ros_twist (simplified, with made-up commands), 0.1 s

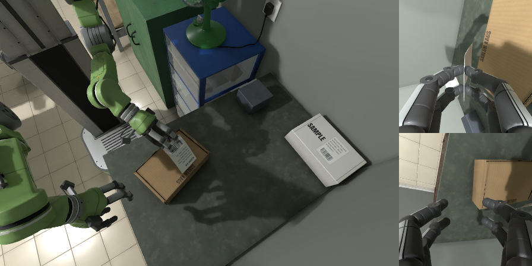R 649 -21 181, 6 33 -94, -26 92 30, 55, tips 18 -36 147, 18 36 146, -18 36 147, -18 -36 147. L 579 209 185, 78 36 -50, -46 -21 -86, 0, tips 18 3 146, 18 -8 147, -18 -8 146, -18 4 145. Base. Camera 821 137 799, -33 26 -91, 57 82 2

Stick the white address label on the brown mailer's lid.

right_twist: {linear: {x: 0.000, y: -0.004, z: 0.000}, angular: {x: 0.00, y: 0.00, z: 0.00}}
right_gripper: {position: 0.055}
right_thumb: {thumb_x: 0.000, thumb_y: 0.000, thumb_z: 0.000}
right_index: {index_x: 0.000, index_y: 0.000, index_z: 0.000}
right_middle: {middle_x: 0.000, middle_y: 0.000, middle_z: 0.000}
right_ring: {ring_x: 0.000, ring_y: 0.000, ring_z: 0.000}
left_twist: {linear: {x: -0.008, y: -0.047, z: 0.001}, angular: {x: 0.06, y: -0.03, z: 0.07}}
left_gripper: {position: 0.000}
left_thumb: {thumb_x: 0.000, thumb_y: 0.000, thumb_z: 0.000}
left_index: {index_x: 0.000, index_y: 0.000, index_z: 0.000}
left_middle: {middle_x: 0.000, middle_y: 0.000, middle_z: 0.000}
left_ring: {ring_x: 0.000, ring_y: 0.000, ring_z: 0.000}
cmd_vel: {linear: {x: 0.000, y: 0.000}, angular: {z: 0.00}}
